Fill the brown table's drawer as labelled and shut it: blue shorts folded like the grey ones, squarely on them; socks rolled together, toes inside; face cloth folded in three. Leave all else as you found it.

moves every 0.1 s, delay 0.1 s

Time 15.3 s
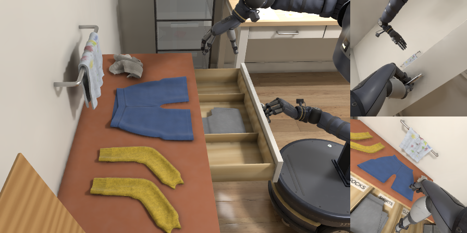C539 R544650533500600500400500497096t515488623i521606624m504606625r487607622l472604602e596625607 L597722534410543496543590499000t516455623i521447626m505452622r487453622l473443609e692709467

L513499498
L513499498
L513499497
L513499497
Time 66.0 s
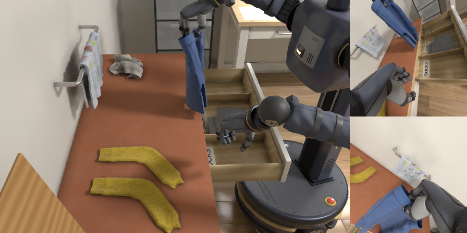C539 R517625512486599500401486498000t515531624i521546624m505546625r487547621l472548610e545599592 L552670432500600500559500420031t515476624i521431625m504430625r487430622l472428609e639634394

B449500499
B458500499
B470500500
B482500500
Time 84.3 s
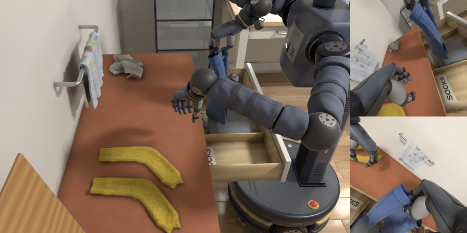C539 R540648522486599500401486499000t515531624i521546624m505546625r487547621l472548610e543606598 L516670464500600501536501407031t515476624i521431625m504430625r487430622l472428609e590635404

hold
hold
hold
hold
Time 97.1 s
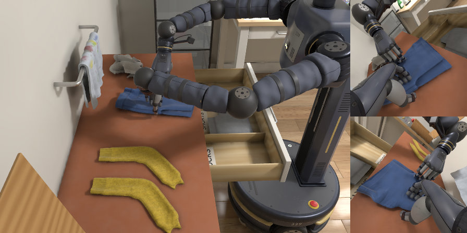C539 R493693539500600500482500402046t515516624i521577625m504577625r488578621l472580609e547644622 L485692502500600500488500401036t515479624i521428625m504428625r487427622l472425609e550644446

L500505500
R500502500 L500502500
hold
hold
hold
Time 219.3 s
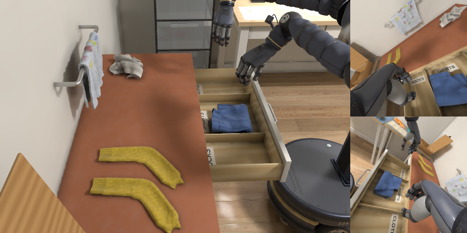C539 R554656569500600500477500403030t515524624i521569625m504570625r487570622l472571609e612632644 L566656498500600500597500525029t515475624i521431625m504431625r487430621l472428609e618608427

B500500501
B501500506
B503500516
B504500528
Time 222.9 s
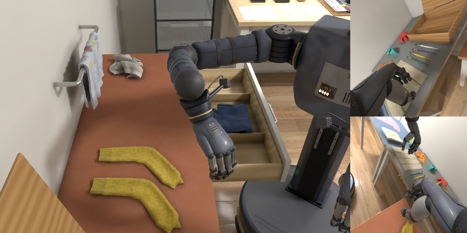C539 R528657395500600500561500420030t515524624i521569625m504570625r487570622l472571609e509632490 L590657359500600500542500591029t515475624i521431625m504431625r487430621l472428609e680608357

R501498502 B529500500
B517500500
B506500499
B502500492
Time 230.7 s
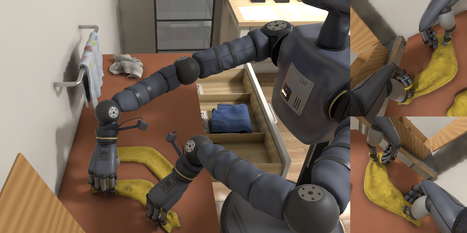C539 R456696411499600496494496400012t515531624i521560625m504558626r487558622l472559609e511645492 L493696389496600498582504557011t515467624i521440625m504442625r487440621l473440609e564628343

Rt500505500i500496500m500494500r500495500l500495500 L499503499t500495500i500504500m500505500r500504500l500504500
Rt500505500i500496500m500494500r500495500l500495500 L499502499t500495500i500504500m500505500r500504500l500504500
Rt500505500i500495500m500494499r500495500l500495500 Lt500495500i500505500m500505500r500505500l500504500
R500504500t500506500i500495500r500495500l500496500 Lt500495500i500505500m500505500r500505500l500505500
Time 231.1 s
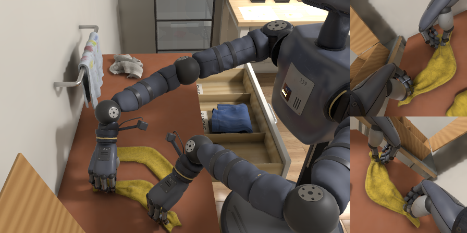C539 R457696410499600496494496400002t515536625i521555625m504551626r487552622l472553609e511645492 L493695389496600498582504557001t515462624i521445625m504447625r487445621l472445609e564628343

Rt500507500i500495500 Lt500494500i500505500m500505500r500505500l500505500
R500503500t500503499i500494499 Lt500493500i500506499r500505500
Rt501511497m501496499
R499504500t503527489i499486494m501492496 Lt501489496i499506498m500504498
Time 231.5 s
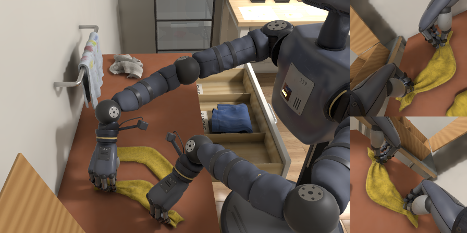C539 R457695410499600496494496400000t515537626i521551626m503549626r487547622l472549609e511645492 L493695389496600498582504557000t514459626i521450626m504452626r487451622l472451609e564628343

Rt505541479i498480490m502488494 Lt503471488i498515494m501508496
Rt506545474i497477488m502487492 Lt506458478i497522489m502511493
Rt506542475 Lt508457475i497524487m502512493
hold
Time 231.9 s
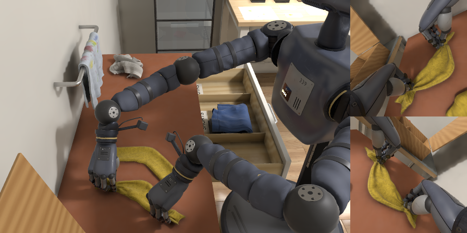C539 R456696410499600496494496400000t515543624i522552626m502547625r487547622l472549609e511645492 L493695389496600498582504557000t513452624i522451625m503453625r487453621l472451609e564628343

Rm503488493
hold
Lt507464478
hold
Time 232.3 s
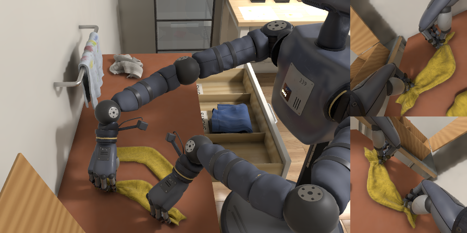C539 R456695410499600496494496400000t515543624i522552626m503548626r487547622l472549609e511645492 L493696389496600498582504557000t513449623i522452625m503453625r487453621l472451609e564628343

hold
R500504500 L500503500
hold
L500502500
hold
hold
R500503500
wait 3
R501494500 L500493500
R501485501501499499500 L500483500500500499500
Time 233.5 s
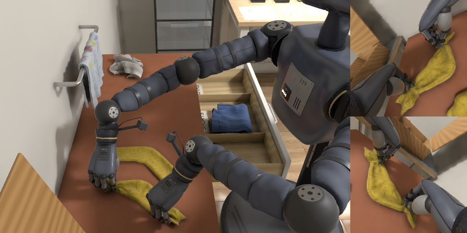C539 R457695410500600496494496400000t515544624i522552626m504548626r487547622l472549609e511645492 L493695389497600498582504557000t513449623i522452625m503453626r487453621l472451609e564628343

R500479502 L500478501
R500479503 L501479503
R501482506500499500500 L501482506
R500484509 L501484510500499500500
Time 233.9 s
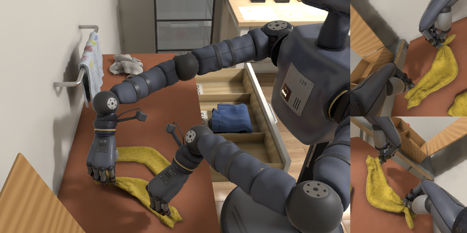C539 R457687411500600497495497400000t515544624i522552626m504548626r487547622l472549609e510642493 L493687390497600498582503558000t513449623i522452625m503453626r487453621l472451609e564625342

R500486513500499500500 L502486515t502508501i499498500m501497499r500496500l500496500e492490508
R500487515500499500500 L502487518500499500500
R501492510 L502492512t502507501
L501498504t502492496i499508497m501502499
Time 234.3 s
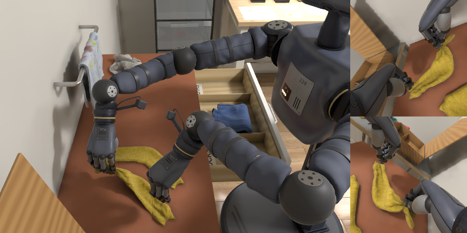C539 R457681417500600497497497400000t515544624i522552626m504548626r487547622l472549609e508640500 L494681397497600498581504559000t513452623i522448626m504451625r487449621l472448609e561621346

R500500500 Lt502488494i500510496
Lt501497498i500505499m500501500
Lt500504500i500501500m499499500
hold
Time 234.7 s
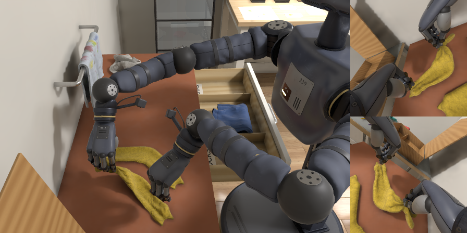C539 R457681417500600497497497400000t515544624i522552626m504548626r487547622l472549609e508640500 L494681396497600498581503559000t514451622i523449626m504451625r487449621l472447609e561621346

Lt499504500i500499500m499498501
Lt500502500i500499500
Li501498501
R500500500 L500500500500501500500t500505501i502494502m499495502r500497501l500497501
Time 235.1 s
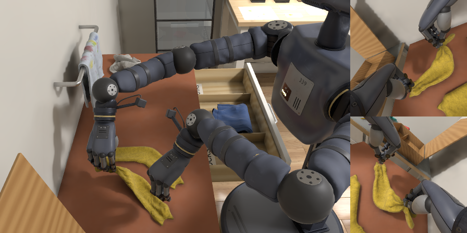C539 R457681417500600497497497400000t515544624i522552626m504548626r487547622l472549609e508640500 L494681396497600498581503559000t513454622i523451625m503451625r487449621l472447609e561621346

L500500500500504500500t499515502i502485504m498486503r500490501l499490501
L500500500500509499500t499526502i502477503m499479502r500479501l499482501
L500500499500514499500t500525501i500479501m500482500r501483500l500481500
L500500498500517500500t501516500i499485499r500489500
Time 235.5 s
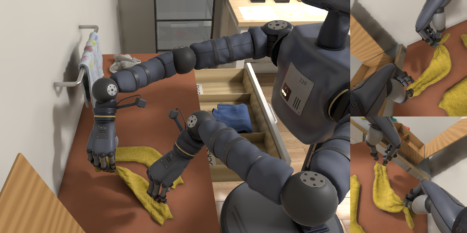C539 R457681417500600497497497400000t515544624i522552626m504548626r487547622l472549609e508640500 L493681396498600498586503551022t512472624i525436629m501434628r487435623l471434610e562621345

L500501498500518500500i498491498m501493499r500495499l501492499
L500501499500518500500t501501500i498495498m501496499r500496499l501496499
L499501499500518500500t501500500i498499498m501498499e512499491
L499502499501518500500m501499499
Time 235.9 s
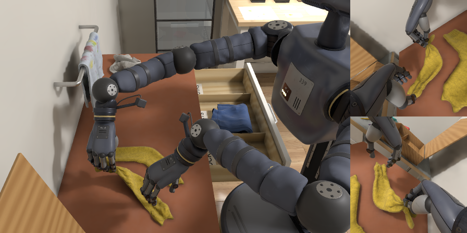C539 R457681417500600497497497400000t515544624i522552626m504548626r487547622l472549609e508640500 L493681396498600499597503522043t513482623i522424627m503425626r487426621l472423609e569621339

L499501498501519500500t501499500
L500502498500519499500t501499501i500501500m501500500
L500502498500518500500i499501500m501501500
L499502498500518500500t501499501
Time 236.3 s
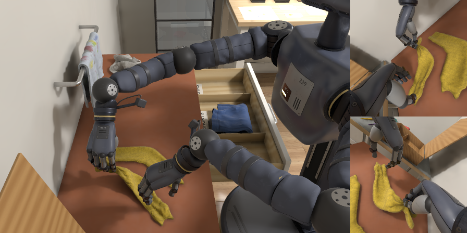C539 R457681417500600497497497400000t515544624i522552626m504548626r487547622l472549609e508640500 L493682395498600499600502497042t514482624i522425626m504425626r487425621l472423609e573622336

L499502498500518500500
L499503499501519499500e505498497
L499504498501519499500
L499503498500518500500
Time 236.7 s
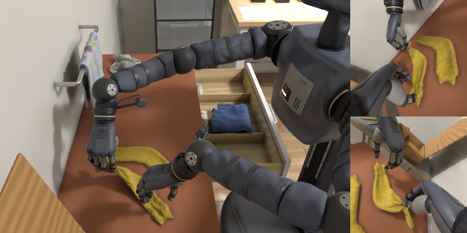C539 R457681417500600497497497400000t515544624i522552626m504548626r487547622l472549609e508640500 L492684394499600501594501466040t515481624i521425626m504426626r487425621l472423609e576622334

L500504498500518501500
L499506498500519501500
L499507498500519500500
L499507499500519500500
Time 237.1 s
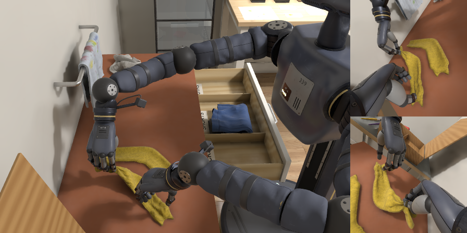C539 R457681417500600497497497400000t515544624i522552626m504548626r487547622l472549609e508640500 L492686393499600501583502445040t515481624i521425626m504426626r487425621l472423609e577624334

L499508499500518500500
L500507498500514500500
L500504498500510500500
L500502499500506500500
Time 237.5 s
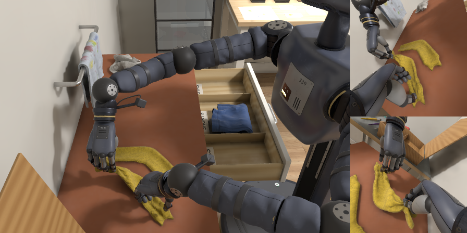C539 R457681417500600497497497400000t515544624i522552626m504548626r487547622l472549609e508640500 L492689393499600502567502426040t515481624i521425626m504426626r487425621l472423609e575629335

hold
hold
L500501500
L500506500
L500511500499499500500
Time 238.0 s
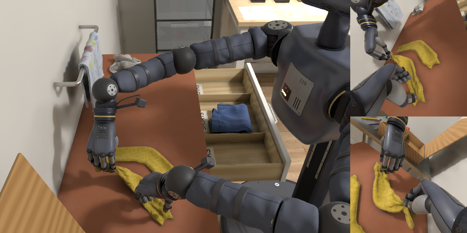C539 R457681417500600497497497400000t515544624i522552626m504548626r487547622l472549609e508640500 L492689393499600502565502424040t515481624i521425626m504426626r487425621l472423609e575630335

L500512501e500501500
L500511501500500501500e500501500
L500506500
hold
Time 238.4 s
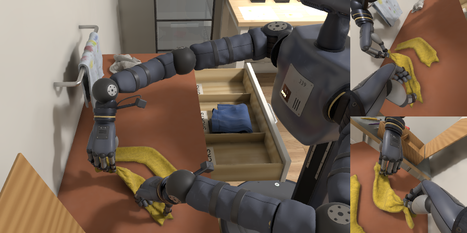C539 R457681417500600497497497400000t515544624i522552626m504548626r487547622l472549609e508640500 L492694393499600501566502425040t515481624i521425626m504426626r487425621l472423609e574631335

L500500500
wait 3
L500500500
L500501500
hold
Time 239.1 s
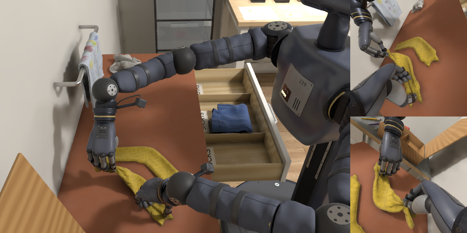C539 R457681417500600497497497400000t515544624i522552626m504548626r487547622l472549609e508640500 L492695393499600501566502425040t515481624i521425626m504426626r487425621l472423609e574631335

hold
L500501500
hold
hold
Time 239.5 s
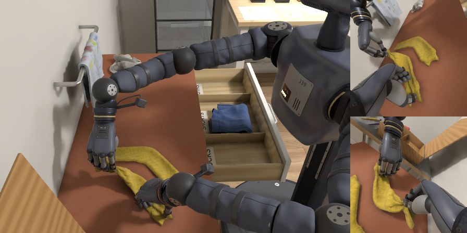C539 R457681417500600497497497400000t515544624i522552626m504548626r487547622l472549609e508640500 L492695393499600501566502425040t515481624i521425626m504426626r487425621l472423609e574631335

hold
L501501501
hold
L500500500
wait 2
Lt500495500i500506500m500506500r500505500l500506500
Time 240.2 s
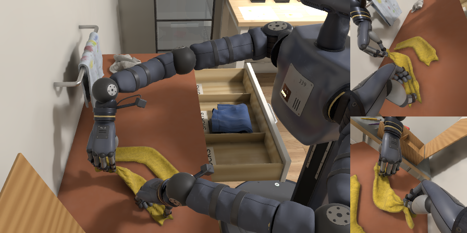C539 R457681417500600497497497400000t515544624i522552626m504548626r487547622l472549609e508640500 L492695393499600501566502425040t515481624i521425626m504426626r487425621l472423609e574632335

L500501500
Lt500495500i500506500m500506500l500506500
L500501500t500495500i500506500m500506500r500505500l500505500
Li500506500m500506500l500505500
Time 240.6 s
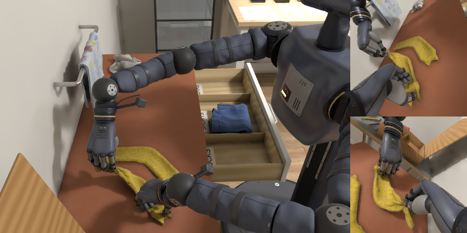C539 R457681417500600497497497400000t515544624i522552626m504548626r487547622l472549609e508640500 L492695393499600501566502425030t515476625i521431626m504432626r487430621l472429609e574632335

L501502500t500495500i500506500m500506500r500505500l500505500
Lt500495500i500507500m500506500r500505500l500505500
Lt500495500i500507500m500506500r500505500l500505500
L500502500t500495500i500507500m500506500r500505500l500505500
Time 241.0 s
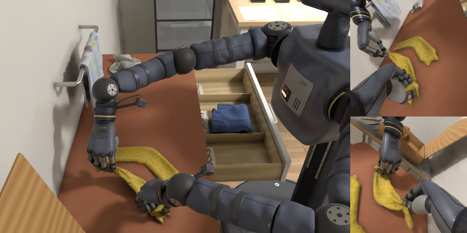C539 R457681417500600497497497400000t515544624i522552626m504548626r487547622l472549609e508640500 L492695393498600501566502425015t515470625i521440626m504440626r487437621l472436609e574632335

Lt500495500i500507500m500506500r500505500l500505500
Lt500494500i500507500m500506500r500505500l500505500
Lt500494500i500508499m500506500r500505500l500505500
L501503499t500494500i500508498m500506499r500505500l501505500
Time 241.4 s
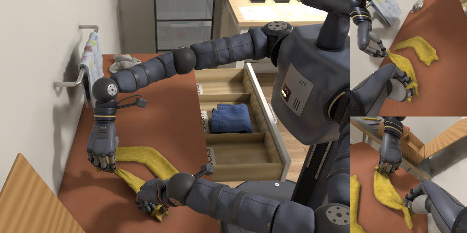C539 R457681417500600497497497400000t515544624i522552626m504548626r487547622l472549609e508640500 L492695393498600501566502425005t515465625i521446627m504446626r487442621l472442609e574632335

Lt500493499m500506499r500505500l501505500
Lt500492499m500505499r500505500l500505500
Lt501488496i500507497m500503498r500507500l500506500
Lt503473489i498516493m501507496
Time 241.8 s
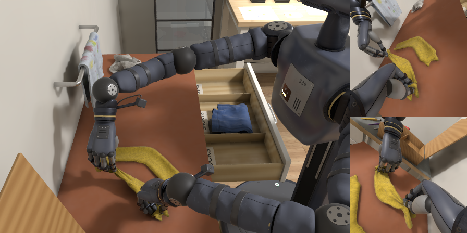C539 R457681417500600497497497400000t516544624i522552626m504548626r487547622l472549609e508640500 L492695393498600501566502425000t515464626i521449626m504450626r487448622l472448609e574632335

Lt506459478i497524488m501511494
Lt506457475i495525487m501512493
Li492523488
L500502500i495525487
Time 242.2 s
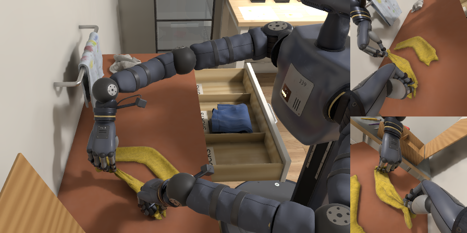C539 R457681417500600497497497400000t516544624i522552626m504548626r487547622l472549609e508640500 L492696393498600501566502425000t514460624i522450626m505450626r487453622l472451609e574632335

Lm500513493
hold
L501503500m499514493
hold
hold
hold
L500503499
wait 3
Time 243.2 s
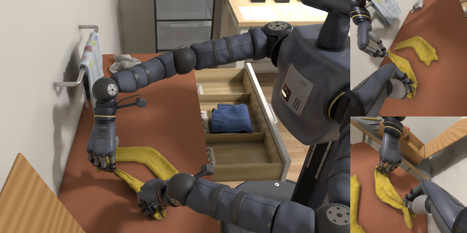C539 R457681417500600497497497400000t516544624i522552626m504548626r487547622l472549609e508640500 L492696393498600501566502425000t513460624i522450626m505449626r487453622l472451609e574632335

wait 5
L500498500
R499498500 L501491500
R499496501500499500500 L501481501
R500495503 L501474503
R501495506500499500500 L502475506500500499500
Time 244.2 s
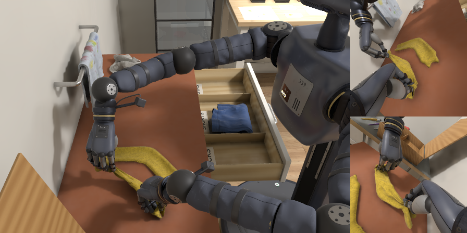C539 R456680417500600497498497400000t515544624i522552626m504548626r487547622l472549609e508640500 L492690393499600501566502425000t513460624i522450626m505449626r487453622l472451609e575629335

R500496509500498500500 L502479510e497487502
R500496514 L503483517e494488504
R501496520500498500500 L503486524e493489505
R501497525 L505489531e489491508
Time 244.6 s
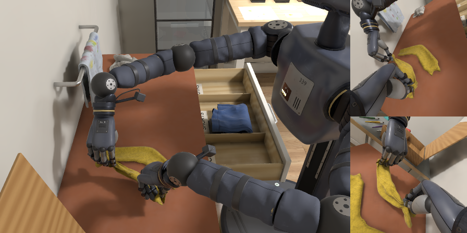C539 R456678422500600497500497400000t515544624i522552626m504548626r487547622l472549609e507640506 L493681399499600501566501425000t513460624i522450626m505449626r487453622l472451609e573624336

R501498527500498500500 L505491533e488491509
R502499527 L505496532
R503500525 L505499530
R503502525500499500500e502502526 L505501529
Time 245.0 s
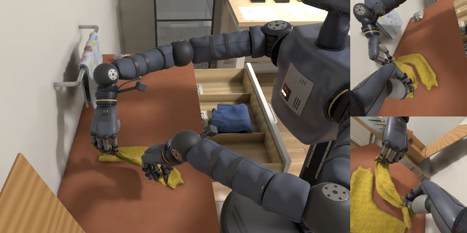C539 R457677434500600497502497400000t515544624i522552626m504548626r487547622l472549609e507641517 L495679413499600501566501425000t513460624i522450626m505449626r487453622l472451609e567621340

R503504526e503502526 L505502529500499500500
R503505526500499499500 L505503528
R503505524 L504504526
R502505518 L503505519
